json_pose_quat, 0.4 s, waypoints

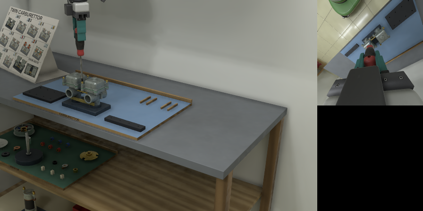R 591 -28 303, 0 0 -100, 52 85 0, 31. Base. Camera -581 -1080 705, 78 48 -39, 53 -85 2
{"arm": {"position": [0.591, -0.028, 0.303], "rotation": [0.001, 0.270, 0.963, -0.001], "gripper": 0.031}, "base": [0.000, 0.000, 0.000]}

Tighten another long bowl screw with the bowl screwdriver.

{"arm": {"position": [0.590, -0.028, 0.307], "rotation": [0.001, 0.224, 0.975, 0.000], "gripper": 0.022}}
